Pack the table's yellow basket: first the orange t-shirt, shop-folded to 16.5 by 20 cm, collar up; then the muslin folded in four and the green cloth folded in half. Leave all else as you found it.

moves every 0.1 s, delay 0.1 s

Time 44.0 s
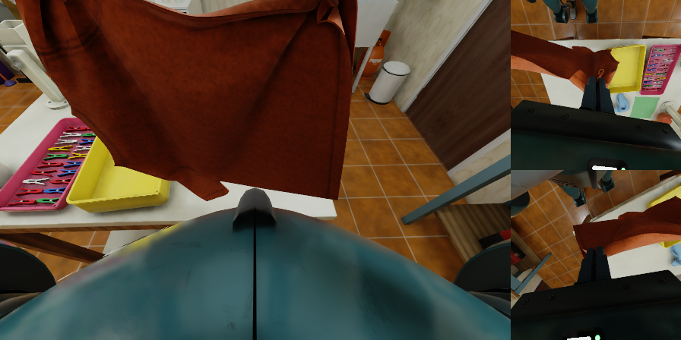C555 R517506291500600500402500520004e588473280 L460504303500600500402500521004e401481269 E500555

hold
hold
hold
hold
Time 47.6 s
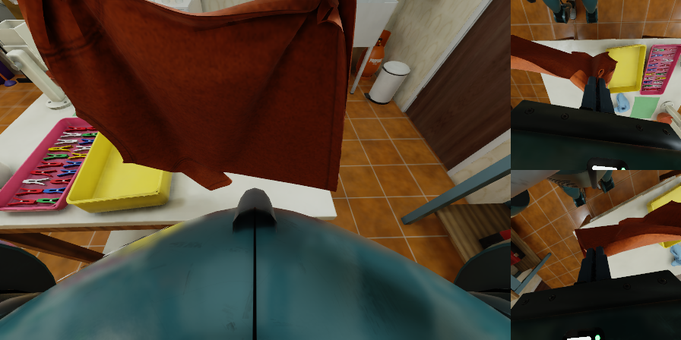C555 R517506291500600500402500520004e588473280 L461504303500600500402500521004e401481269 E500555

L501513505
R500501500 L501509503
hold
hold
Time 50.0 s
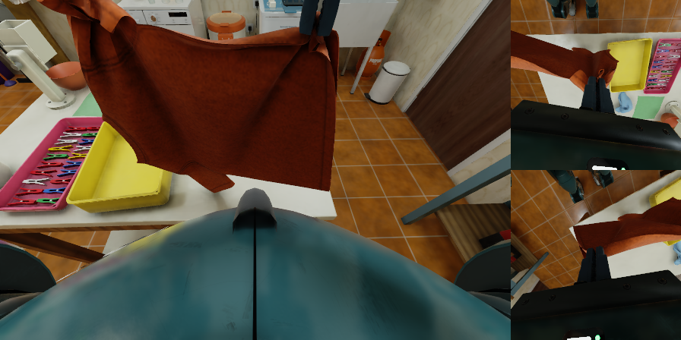C555 R519515299499600500402499520004e591478284 L462513312500600500402500521004e401483274 E500555

R502528516e504510508 L503529517e500507509
R503530516e504512510 L503531516e500508510
R503530518e504512510 L504530517
R504529519 L504529519500499500500
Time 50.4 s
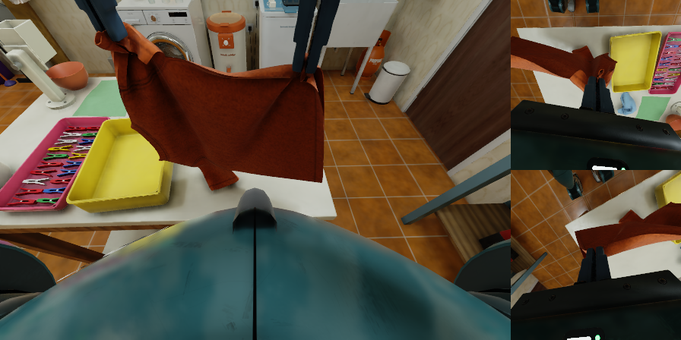C555 R520527306500600500402500521004e593482288 L463525318500600500402500521004e401486277 E500555

R504528521500499500500 L504527521
R504528523 L503527523
R504528526 L504527524500499500500
R504528527501499500500 L504526525
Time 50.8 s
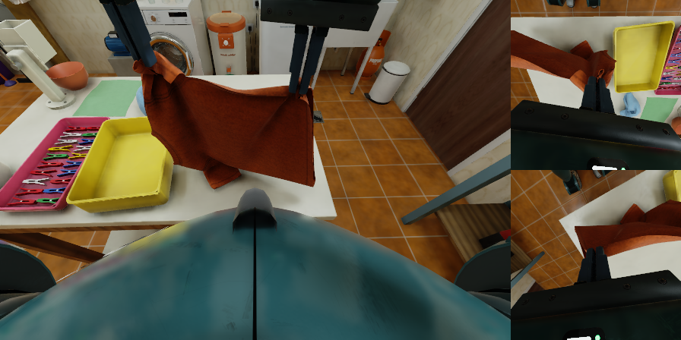C555 R522539315500600500402500520004e594488293 L465536327500600500402500520004e403490283 E500555

R505529527 L504525526501499500500e510507514
R505529527500499500500e498513510 L505525526501499500500e511507514
R506529528500499500500 L506525526e512509516
R505529529 L505525527500499500500e513510517
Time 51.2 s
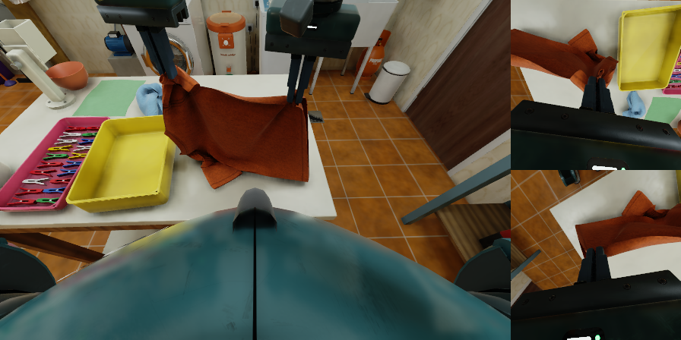C555 R524551327500600500402500518004e594494297 L467547338500600500402500518004e407494290 E500555

R505529529501499500500 L505524526500498500500
R506526527 L505521524
R505522522500499500500 L505518520501499500500
R504517518500499500500 L504514516
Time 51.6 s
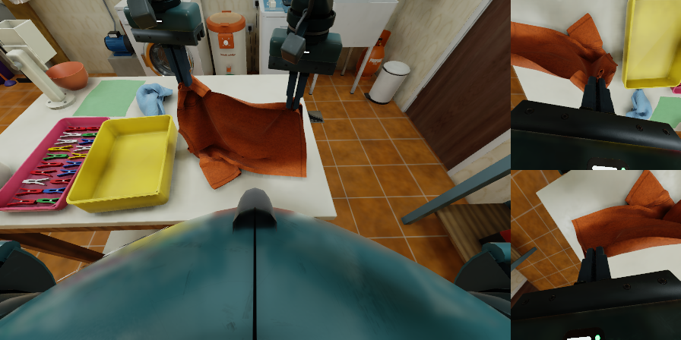C555 R526563339500600500401500517004e592501302 L469557348500600500401500516004e412498297 E500555

R503512513 L503510511
R502508509 L502506508
R501504504
hold
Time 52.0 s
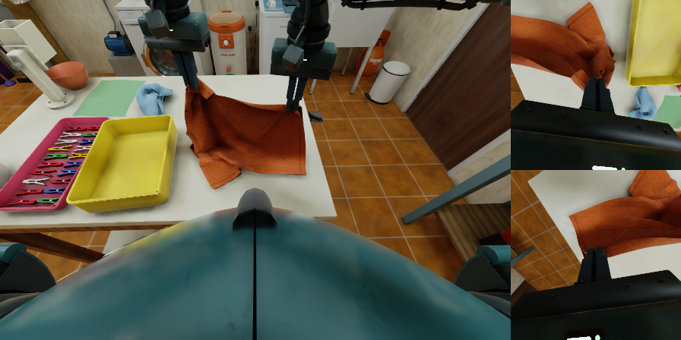C555 R527567344500600500401500516004e591505304 L470561353500600500401500516004e416501300 E500555

hold
hold
hold
hold
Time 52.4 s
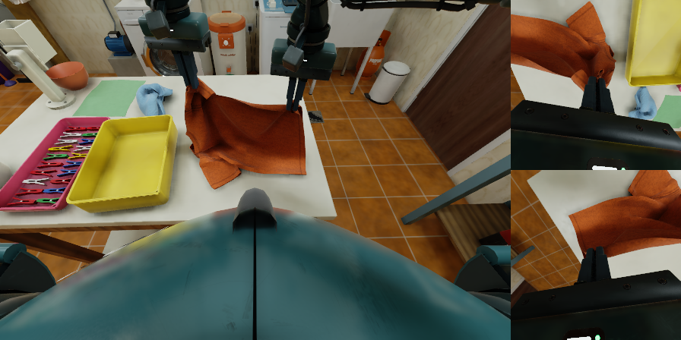C555 R527568344500600500401500516004e591505304 L470561353500600500401500516004e416501300 E500555

R500501503500499500500 L500500503500499500500
R501502506 L500500507
R502504511 L501500512501499500500
R503505515500499500500 L501500516
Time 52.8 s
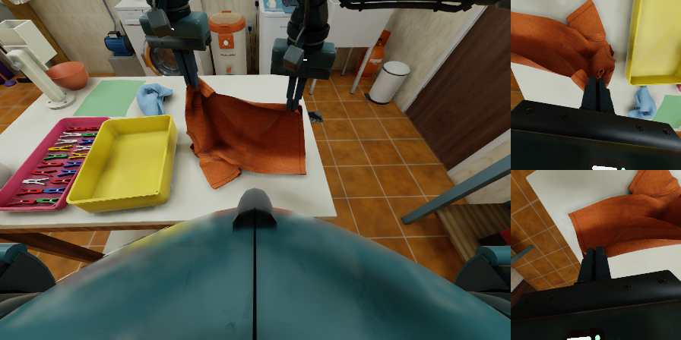C555 R528568345500600500401500515004e591506305 L470561355500600500401500515004e417501301 E500555

R503506519 L501501520502499499500
R503507521500499500500 L501502523502499499500
R503509521500498500500 L502501524502499500500
R504510522 L502501523502499500500
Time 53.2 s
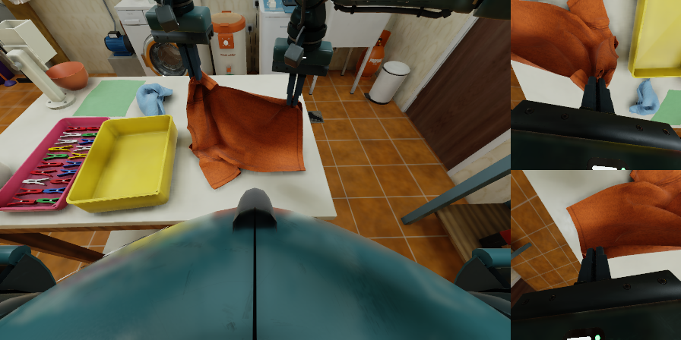C555 R529571353500600500401500513004e588509307 L471561363500600503401500513004e421503303 E500555

R504510522501498499500 L502502523504498500500
R504510522502498499500 L501502523505498500500e514502506
R504510521503498500500 L501503524505498500500
R504511521503499500500 L502503524506498500500
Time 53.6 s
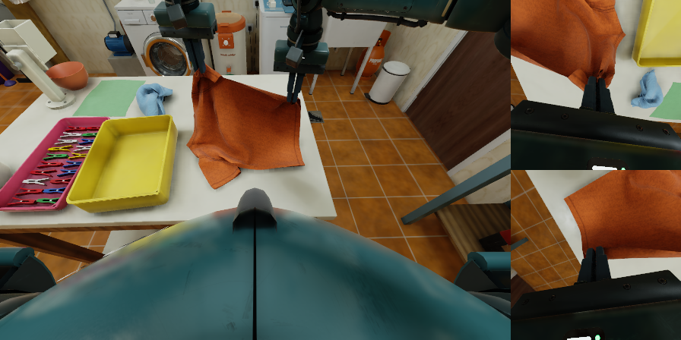C555 R530575363500600501401500510004e584513309 L472562373500600507401499511004e427505307 E500555

R504511522504498500500 L503506524506498500500
R503512522504498500500 L502506523506498500500
R503511520503498500500 L502506521506498500500
R503510517503499500500 L502505519506498500500
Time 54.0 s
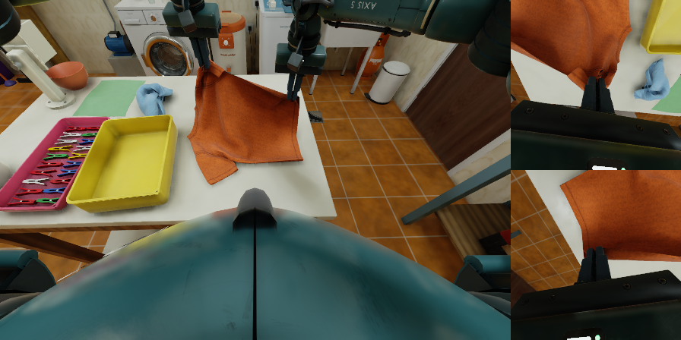C555 R532578371500600506400500508004e581517311 L473564381500599514400499508004e433508309 E500555

R502508512 L502505514504499500500
R501506508502499500500 L501503509503499500500
R501502504
L500500501
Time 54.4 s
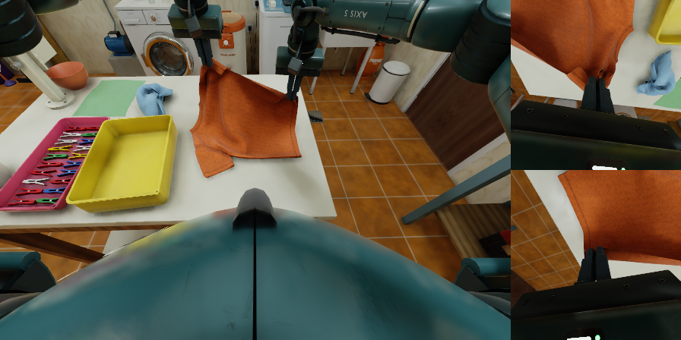C555 R532582376500600509400499506004e578520312 L474566388500598521400499506004e436511310 E500555

hold
hold
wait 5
R500503503 L500502503
R499506507502500500500 L499504505502500500500
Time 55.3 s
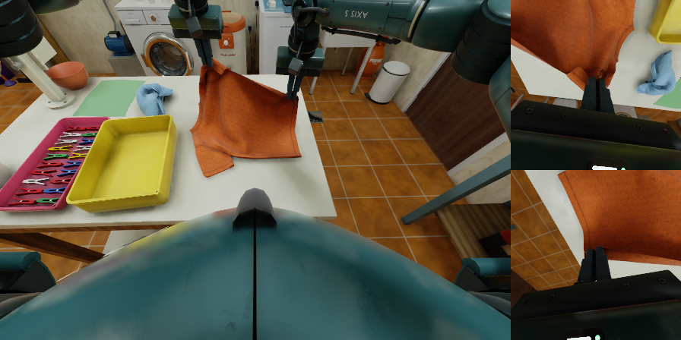C555 R533582376500600509400499506004e579520312 L474566388500598521400499506004e436511311 E500555

R498510511504499500500 L499508509504499500500
R498512514505499499500 L498511511505499500500
R498514517506498499500 L499514513505499500500
R498515519506498500500 L498515513506499500500
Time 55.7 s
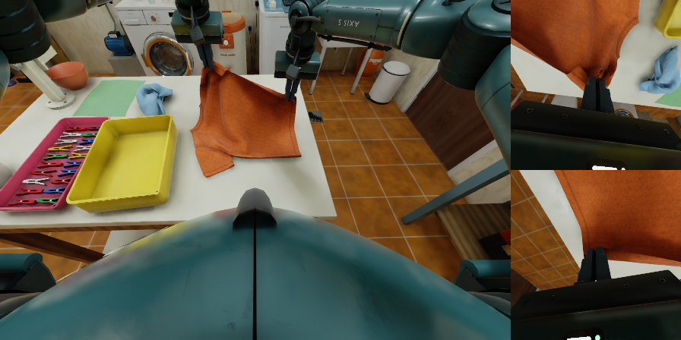C555 R532586382500599515400499505004e576522313 L473570392500597526400498505004e436513311 E500555

R499516518506498500500e491508502 L499515512506498500500
R498515516507498500500 L499514511506498500500
R498515515507498499500 L499514510505498500500
R499515515506499499500 L499515509505498500500
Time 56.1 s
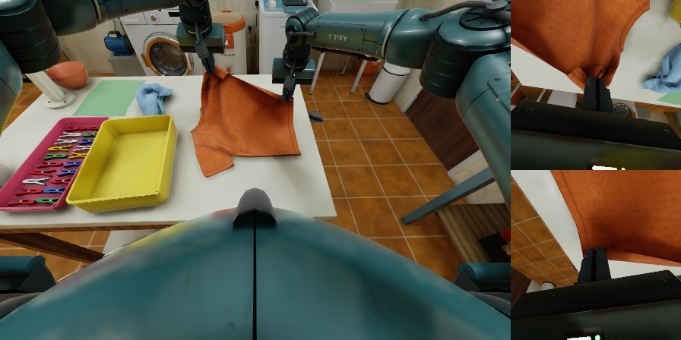C555 R531592389500597524400499501004e573526314 L473576397499594534400498503004e437516312 E500555

R498515515506499500500 L499515508504498499500
R499515514506499500500 L499515507504498499500
R498513512506499500500 L499514506504498499500
R498512511506499500500 L500512505503498500500
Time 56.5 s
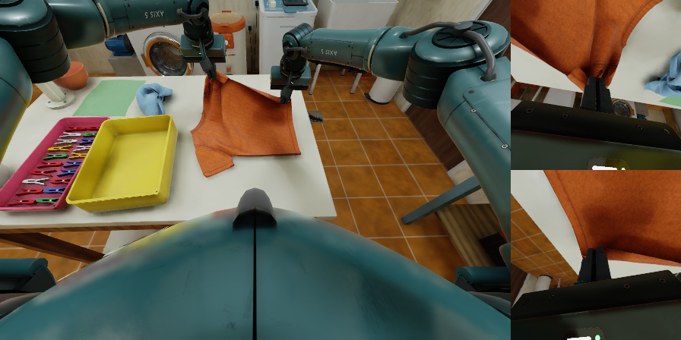C555 R530598395500595532400500500004e569530315 L473582400500592539400499500004e437519313 E500555

R499509508504499500500 L500509503502498500500
R500506505503499499500 L501506502502499500500
L500503501
hold
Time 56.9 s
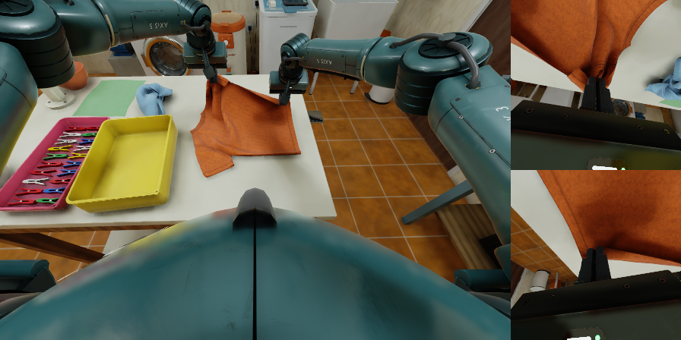C555 R530602398500593537400500498004e568533315 L473586401499591542400500498004e437521313 E500555

R500500500
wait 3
L500500497499500500500
R500501499499500501500 L500501494497500500500
R499503498498500501500 L500503490495499499500
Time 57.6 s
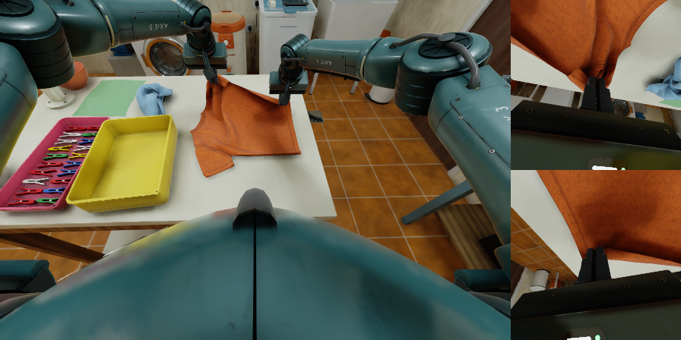C555 R530602398500593537400501498004e568533315 L473586401499591542400500499004e436521313 E500555

R500504498498500500500 L500506486494499499500
R499505497498500500500 L500509482493500500500e495496498
R500506496497500500500 L501511479491500500500
R500507496496500500500 L501513478490500499500
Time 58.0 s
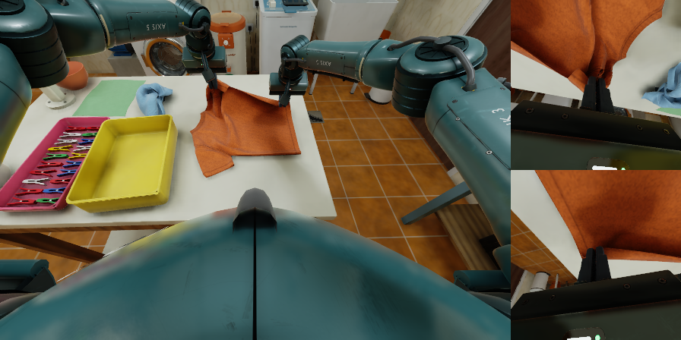C555 R530603397499594535400500498004e567535315 L473588395499594534400500498004e435521313 E500555

R500507496496500500500 L501517478490500499500
R499507495496500500500 L500520478490500500500
R500507495496500500500 L501523479490500500500
R500508495496500500500 L502524481490500500500
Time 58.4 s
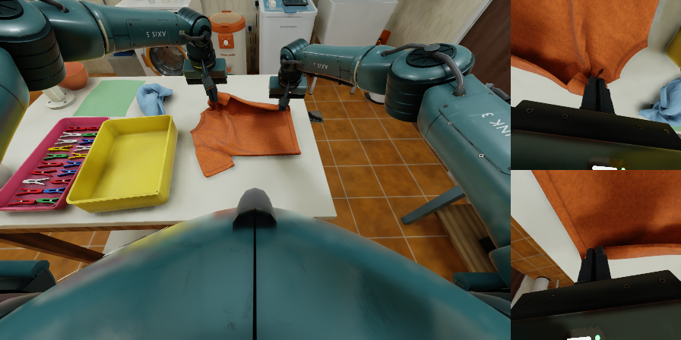C555 R530606395499596529400500498004e566537315 L473595386500598521400500498004e433522313 E500555

R500508496497500500500 L501524485491500499500
R500507497497500500500 L501523488492500499500
R501506498 L501523490493500500500
R500506498498499500500 L501521492495500500500
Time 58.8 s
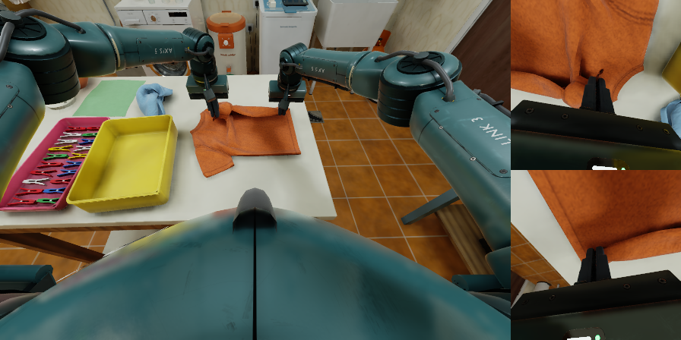C555 R530609394499597525400499498004e563539315 L473605379501600508400501498004e434528313 E500555

R501505498 L501518494496500500500
R500503499499500500500 L501513497497500500500
R500502500 L501509499498500500500
L500504499499500500500
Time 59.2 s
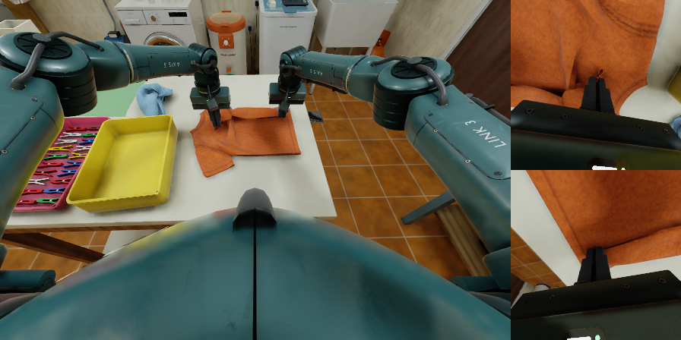C555 R530611393499597523400499498004e563541315 L474613376500600501400500498004e437534314 E500555

hold
hold
hold
L500500501500500500538
L499501501
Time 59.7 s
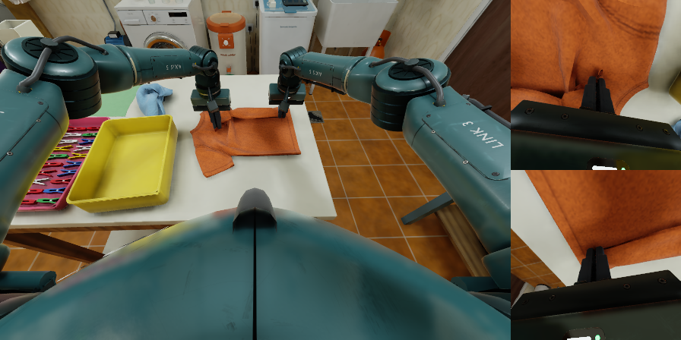C555 R530612393499597523400499498004e562541315 L474614376500600500400500498004e437534314 E500555

L498502500
L497502500
L497501500
L498500500
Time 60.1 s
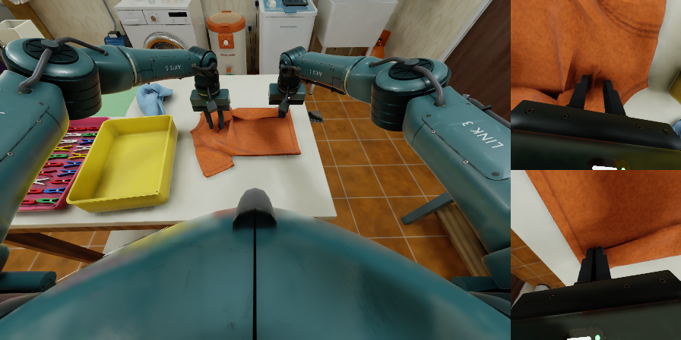C555 R530612393499597523400499498004e562541315 L473614376500600500400500498031e437535314 E500555

hold
hold
L499498500
L499494500501500500500
